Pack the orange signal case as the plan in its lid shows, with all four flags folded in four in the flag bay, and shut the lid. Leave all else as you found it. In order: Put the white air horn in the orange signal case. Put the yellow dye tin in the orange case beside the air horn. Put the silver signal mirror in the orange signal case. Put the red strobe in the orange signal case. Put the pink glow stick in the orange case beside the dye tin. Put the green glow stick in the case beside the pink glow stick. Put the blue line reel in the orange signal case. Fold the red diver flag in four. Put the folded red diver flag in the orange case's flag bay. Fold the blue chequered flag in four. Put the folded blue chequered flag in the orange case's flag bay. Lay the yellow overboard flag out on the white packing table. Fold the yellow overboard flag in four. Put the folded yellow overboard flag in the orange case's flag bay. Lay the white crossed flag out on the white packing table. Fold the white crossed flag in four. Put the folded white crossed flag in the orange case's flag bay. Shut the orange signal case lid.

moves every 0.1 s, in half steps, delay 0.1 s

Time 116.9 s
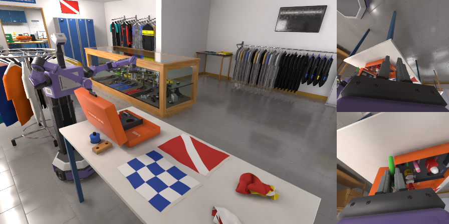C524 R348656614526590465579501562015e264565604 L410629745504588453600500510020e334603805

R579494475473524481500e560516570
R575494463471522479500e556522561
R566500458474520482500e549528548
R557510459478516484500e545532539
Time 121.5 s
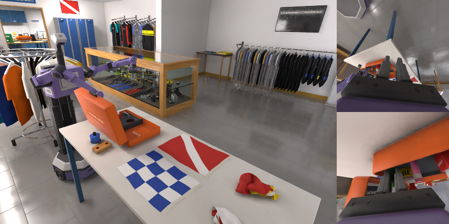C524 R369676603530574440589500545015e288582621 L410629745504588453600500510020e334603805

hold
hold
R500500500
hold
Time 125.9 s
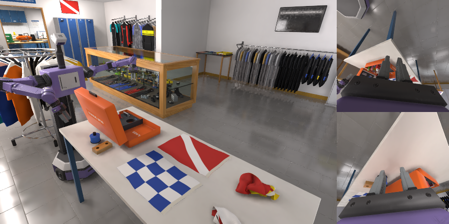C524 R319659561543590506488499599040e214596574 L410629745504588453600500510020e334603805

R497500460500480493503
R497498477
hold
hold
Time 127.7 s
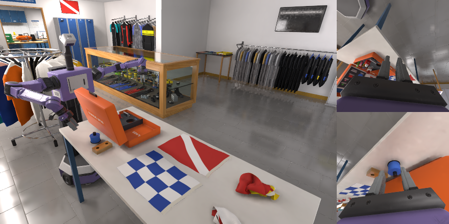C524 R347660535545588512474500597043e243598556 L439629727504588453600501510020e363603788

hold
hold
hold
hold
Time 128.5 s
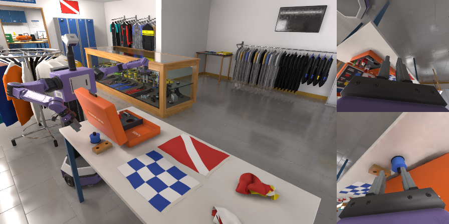C524 R352659532545588512474500597043e248598552 L445629724504588453600500510020e369603784

R504500505502498499500
R512506506500494497500
R525512513502488496500
R536516518502482493500
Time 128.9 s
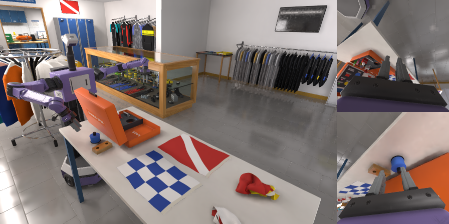C524 R353659533546588513474500596043e249598552 L444629724504588453600500510020e369603784

R547520525504476489500
R555520529505472486500
R556522530505472486500
R552520529504476489500
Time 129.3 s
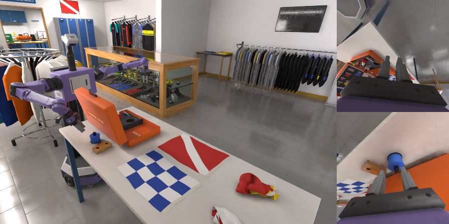C524 R359662536548586519463500593043e255598551 L444629724504588453600500510020e369603784

R540518523503480490500
R529512518502486493500
hold
hold
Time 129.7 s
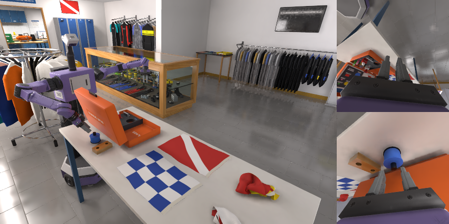C524 R366665540550583527452500588043e261600551 L444629724504588453600500510020e369603784

R503500500
hold
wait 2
R501502502
R502506503500500500497
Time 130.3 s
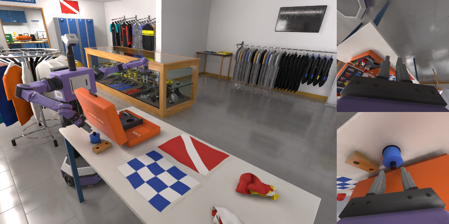C524 R367665540550582528451500587043e263600551 L444629724504588453600500510020e369603784

R505512504
R509518506
R513522508
R517526510
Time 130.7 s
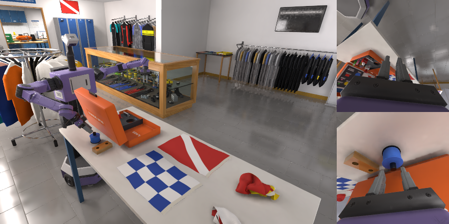C524 R368667541550582528451500587040e263600551 L444629724504588453600500510020e369603784

R517528510
R517530510
R517528510
R514524509
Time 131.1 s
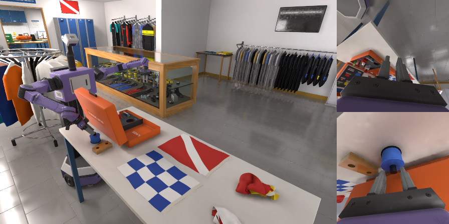C524 R371672542550582528451500587040e267601551 L444629724504588453600500510020e369603784

R510518507
R506512505
R504506502
hold
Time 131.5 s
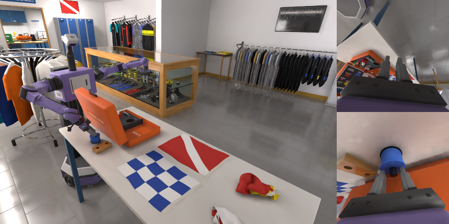C524 R373674543550582528451500587040e269602551 L444629724504588453600500510020e369603784

hold
hold
R500500500500500500492
hold
R500500500500500500492
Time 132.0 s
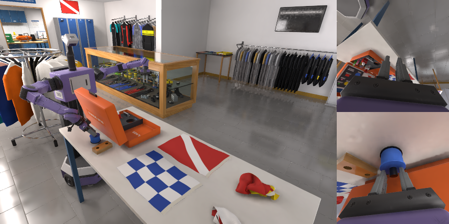C524 R373675543550582528451500587032e269603551 L444629724504588453600500510020e369603784

R500500500500500500492
R500500500500500500492
R500500500500500500492
hold
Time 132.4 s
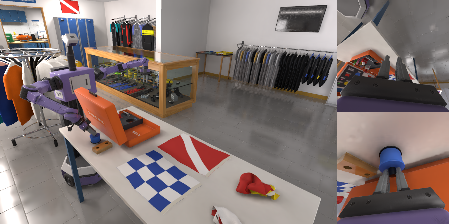C524 R373675543550582528451500587022e269603551 L444629724504588453600500510020e369603784

hold
R500500500500500500492
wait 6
R498498501
R497492500
R491482494
R486470488
R473458481
R458450471
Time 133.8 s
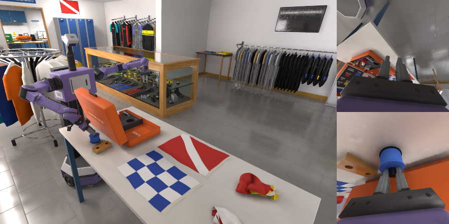C524 R372673543550582528451500587021e268602551 L444629724504588453600500510020e369603784

R441444465500502500500
R430442460500504500500e428494497
R425448464500510503500e422500499
R426458468499518506500
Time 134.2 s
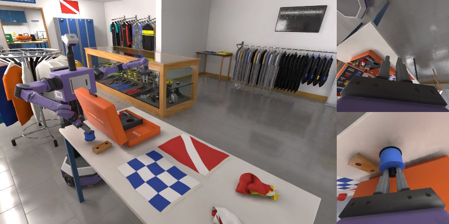C524 R364665538550582527452500587021e260600551 L444629724504588453600500510020e369603784

R430468478499526508500
R436478486500534510500
R441484495500538513500
R443488498500542513500
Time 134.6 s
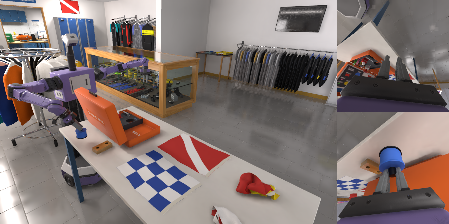C524 R353659534550584521462499593021e248600552 L444629724504588453600500510020e369603784

R444490500500542513500
R444490500498544511500
R444488500498544511500
R442490499498544514500
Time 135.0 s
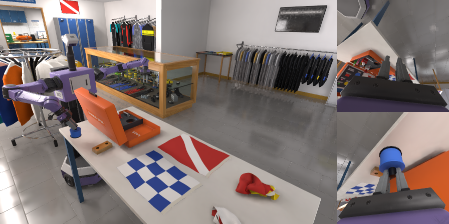C524 R345658534548587510484498599021e238602554 L444629724504588453600500510020e369603784

R442488499498544514500
R442490499498542514500
R444490500498540511500
R450492500500534510500
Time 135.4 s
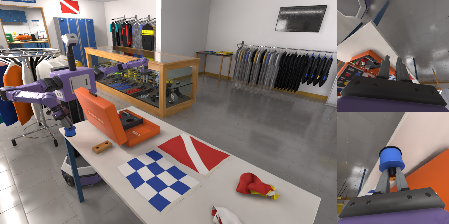C524 R336656534543590498508499600021e231607556 L444629724504588453600500510020e369603784

R460494500499528508500
R473494501500520507500
hold
R493498500
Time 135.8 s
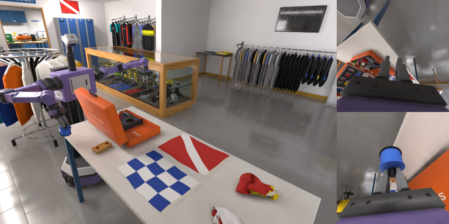C524 R329655534538592491524500597021e226611558 L444629724504588453600500510020e369603784

hold
hold
hold
E506499
E524496
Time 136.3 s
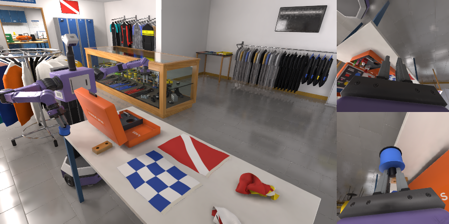C524 R328655534536593490526500596021e226611558 L444629724504588453600500510020e369603784

E552492
E584487
E615482
E641478
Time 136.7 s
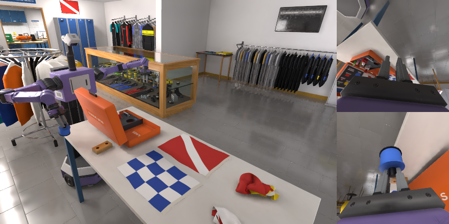C524 R328655534536593490526500596021e226611558 L444629724504588453600500510020e369603784

E659475
E669473
E669473
E661474
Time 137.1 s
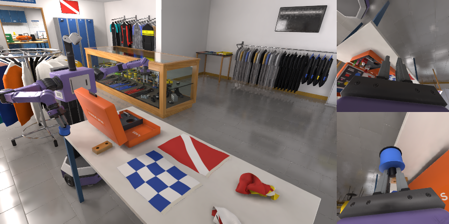C524 R328655534536593490526500596021e226611558 L444629724504588453600500510020e369603784

E644477
E619481
E588486
E553492
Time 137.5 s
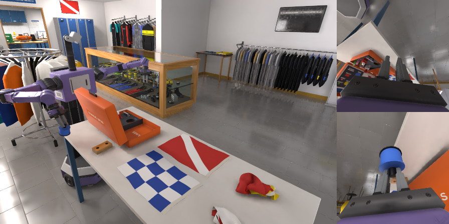C524 R328655534536593490526500597021e226611558 L444629724504588453600500510020e369603784

hold
hold
hold
hold
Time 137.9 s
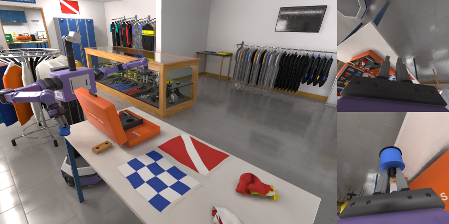C524 R328655534536593490526500597021e226611558 L444629724504588453600500510020e369603784

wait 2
R500498500
R500490500e500492500 L500492500e500492500
R500476500e500476500 L500476500e500476500
R500456500e500458500 L500458500e500458500
R500440500e500446500 L498440501e500444500
R498432501e500442500 L498432501e502438499
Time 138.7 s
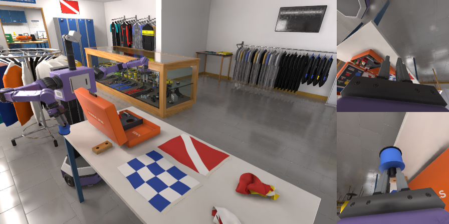C524 R328652534536593490526500597021e226609558 L444626724504588453600500510020e369600784

R498430501e500440500 L498432501e502438499
R500434500e500440500 L500436500e502438499
R500438500e500440500 L500440500e500440500
R500440500e500440500 L500440500e500440500
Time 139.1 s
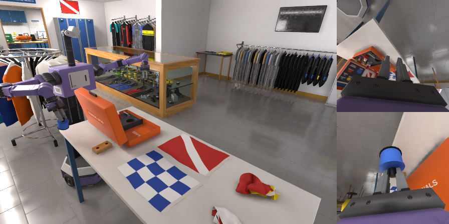C524 R328642534536593490526500597021e226600558 L444616724504588453600500510020e369591784

R500440500e500440500 L500440500e500440500
R500446500e498442501 L500446500e500444500
R500458500e498448501 L500460500e498452501
hold
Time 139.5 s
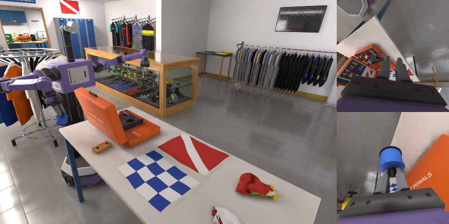C524 R328632534536593490526500597021e226590558 L444607724504588453600500510020e369581784

hold
hold
hold
hold
E489502
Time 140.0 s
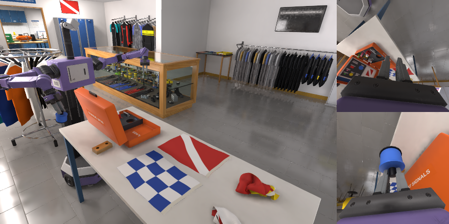C524 R328630534536593490526500596021e226586558 L444604724504588453600500510020e369578784

E467506
E436513
E403520
E374526
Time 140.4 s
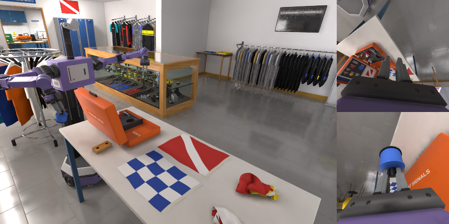C524 R328630534536593490526500596021e226586558 L444604724504588453600500510020e369578784

E351531
E338534
E334535
E340533
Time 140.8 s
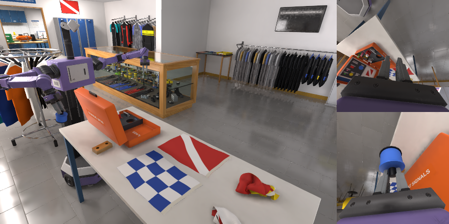C524 R328630534536593490526500597021e226586558 L444604724504588453600500510020e369578784

E356530
E381524
E413518
hold
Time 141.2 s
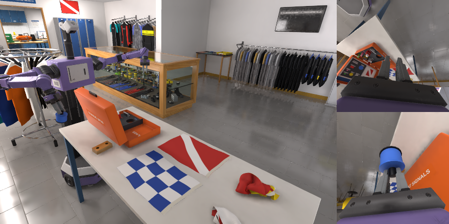C524 R328630534536593490526500597021e226586558 L444604724504588453600500510020e369578784

hold
hold
hold
hold
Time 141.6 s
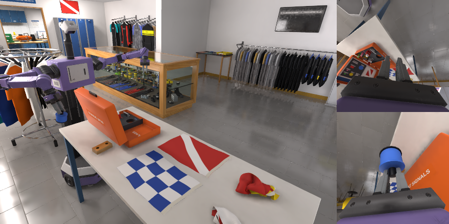C524 R328630534536593490526500597021e226586558 L444604724504588453600500510020e369578784

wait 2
B499500500
B493500500
B483500500
B471500500
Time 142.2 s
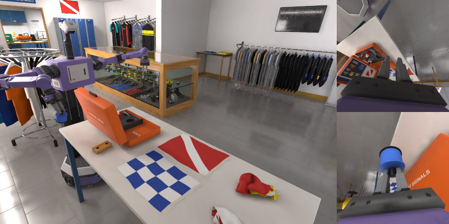C524 R327630534536593490526500597021e226586558 L444604724504588453600501510020e368578785

B460500500
B450500500
R493496504 B441500500
B435500500
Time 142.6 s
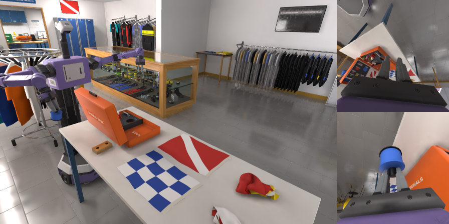C524 R312630543536593490526500597021e213586566 L429604733504588453600500510020e356578792

B430500499
B428500499
B428500499
B431500500
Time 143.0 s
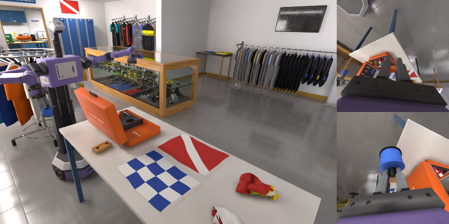C524 R288630558536593490526500596021e190586580 L405604748504588453600500510020e332578806

B435500500
B441500500
B449500500
B458500500
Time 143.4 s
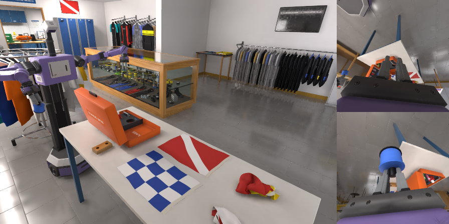C524 R266629571536593490526500596021e167586594 L383604761504588453600500510020e310578820

B469500500
B481500500
B493500501
B500500506
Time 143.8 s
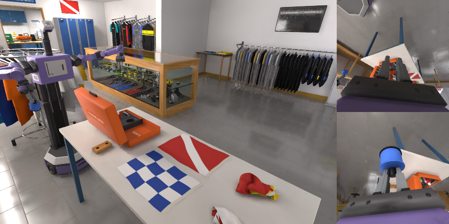C524 R256629577537593490526500596021e155586601 L372603767505588453600500510020e298578827

B502500514
B501500524
R500496504 L497498506 B501500534
B502500543
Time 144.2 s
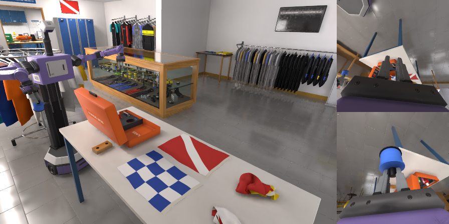C524 R264630579536593492522500598021e160586600 L372604773506588454599500514020e295578830

B502500551
B503500558
L503502501 B503500565
R501500502 L499500503 B503500571
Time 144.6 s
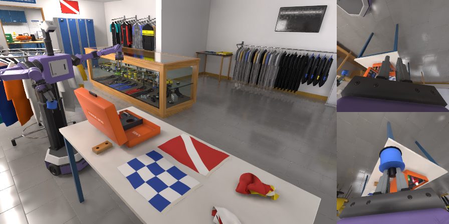C524 R286630589537593497508500600021e178586594 L364604798513588455596500528020e281578841

B503500576
B504500581
R500498502 L496500503 B504500585
B504500587
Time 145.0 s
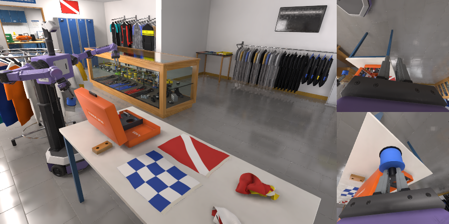C524 R315630609537593505486500599021e208586591 L346604830523588459588500548020e257578854

B504500588
B504500589
B504500589
B504500587
